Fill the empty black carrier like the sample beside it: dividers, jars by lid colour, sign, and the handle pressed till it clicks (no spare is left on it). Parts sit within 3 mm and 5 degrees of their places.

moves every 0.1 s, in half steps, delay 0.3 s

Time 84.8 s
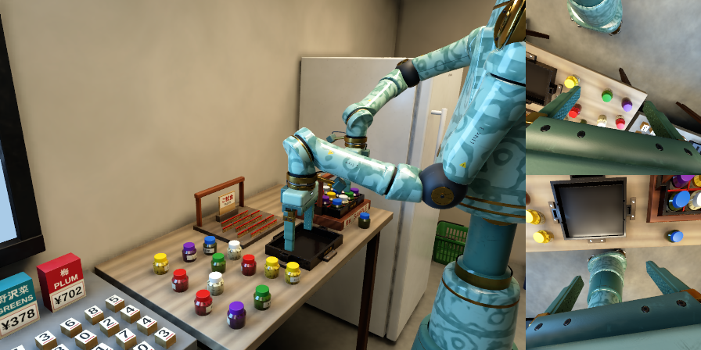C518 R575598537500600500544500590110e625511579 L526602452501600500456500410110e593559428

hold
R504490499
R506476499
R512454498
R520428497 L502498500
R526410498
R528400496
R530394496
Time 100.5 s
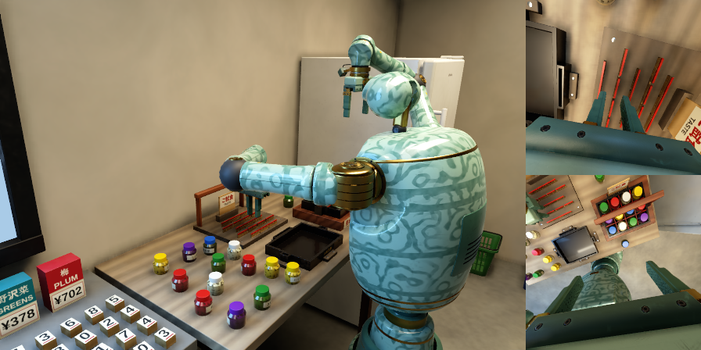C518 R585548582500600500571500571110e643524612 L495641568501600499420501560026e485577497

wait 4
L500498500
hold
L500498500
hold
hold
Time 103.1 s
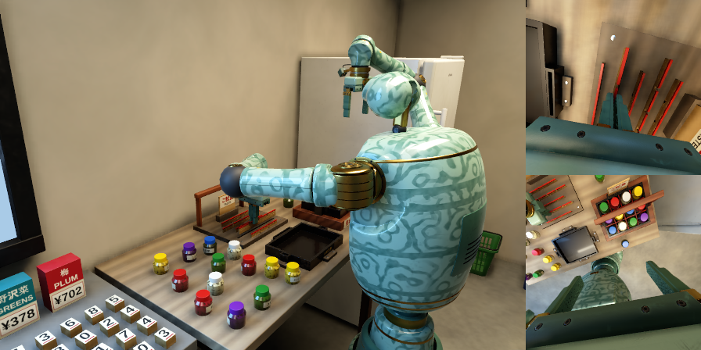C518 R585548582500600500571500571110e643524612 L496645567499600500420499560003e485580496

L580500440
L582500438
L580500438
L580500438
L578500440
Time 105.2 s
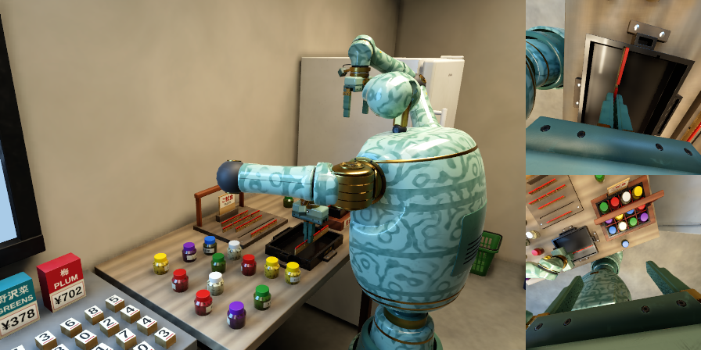C518 R585548582500600500571500571110e643524612 L542646533500600500420500560003e484577493

L500512500
hold
hold
hold
L500504498500500500515
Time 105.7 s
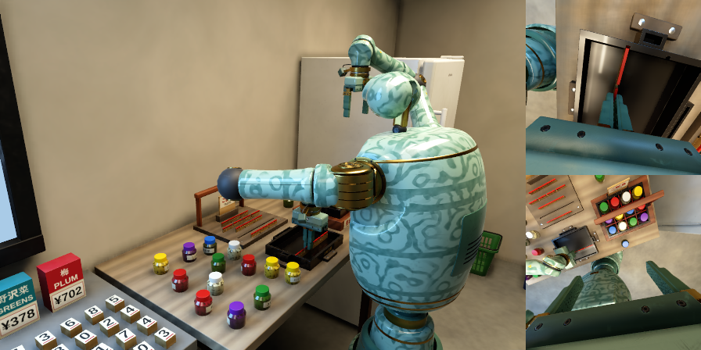C518 R585547582500600500571500571110e643524612 L542652533500600500420500560003e484581493

hold
L500502500
L500498500
L502490500
L502478500
L491466505
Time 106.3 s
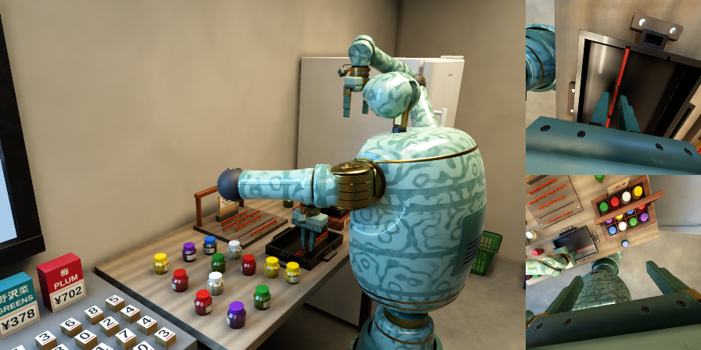C518 R585548582500600500571500571110e643524612 L542653533500600500420500560018e484582493

L474460518
L454464535500500500508
L433476552
L418488560
L414496563e499510494
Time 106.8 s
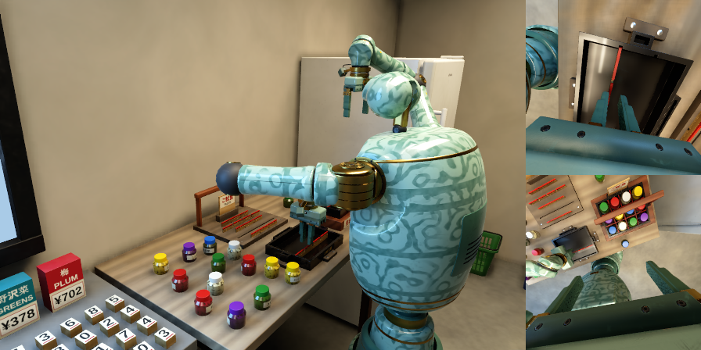C518 R585548582500600500571500571110e643524612 L540646535500600500420500560018e483576492

L414498563
L414500565
L412500567
L414500565
L414498565
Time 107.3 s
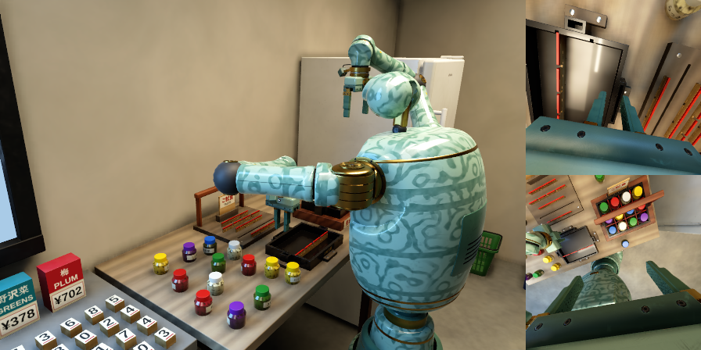C518 R585548582500600500571500571110e643524612 L518643551501600500420501560026e482576489

L412498565
L418502562
L422506560
L436512547
L460518530
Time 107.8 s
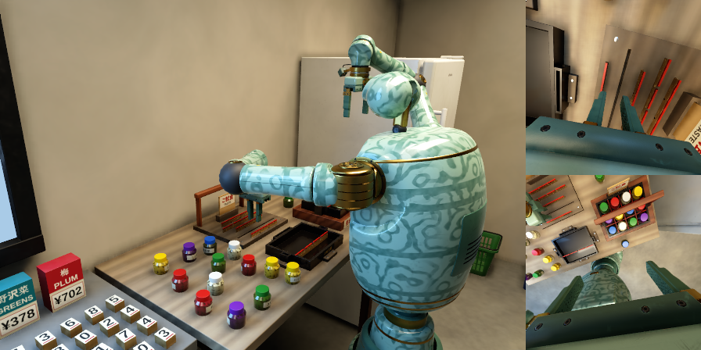C518 R585548582500600500571500571110e643524612 L494642569501600500420501560026e486578498

L482516515
L495508505
L500502502500500502500
hold
hold
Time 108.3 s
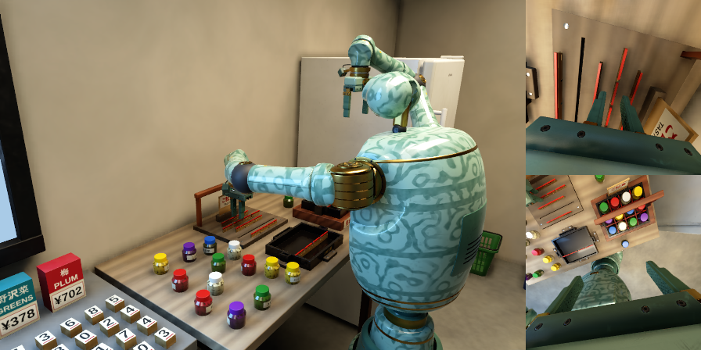C518 R585548582500600500571500571110e643524612 L480646579501600500420501560026e492582509

L500520498
L500538498
L500530500
L500514500500500502474
hold
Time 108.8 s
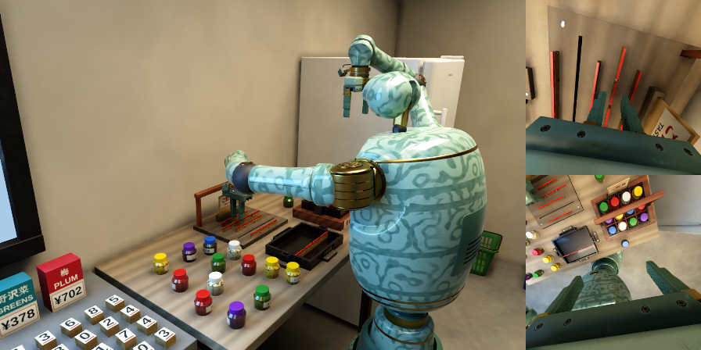C518 R585548582500600500571500571110e643524612 L480648579500600500420500560026e493583509

L502500498500500500500
L500500500
hold
L502492500
L502484500
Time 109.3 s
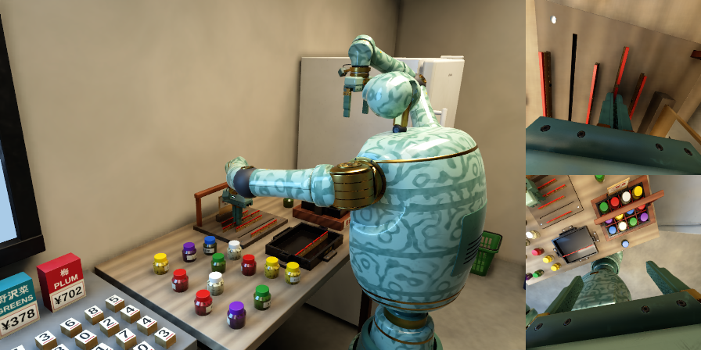C518 R585548582500600500571500571110e643524612 L480652579499600500420500560003e494586509

L500474500
L503470495
L518464485
L535464473
L558476455
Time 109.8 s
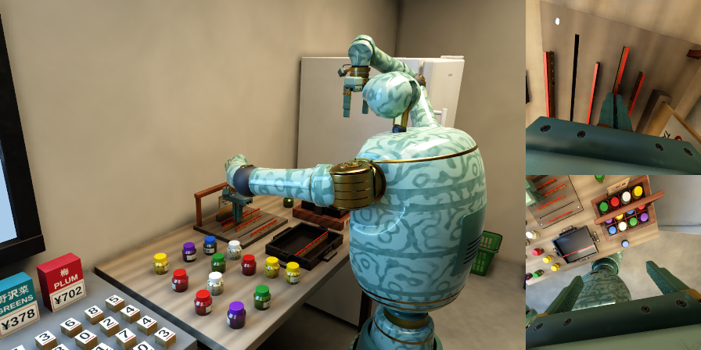C518 R585548582500600500571500571110e643524612 L480649580500600500420500560003e493584509

L577488443
L584496436e475482451
L586500435
L586500435
L588502433
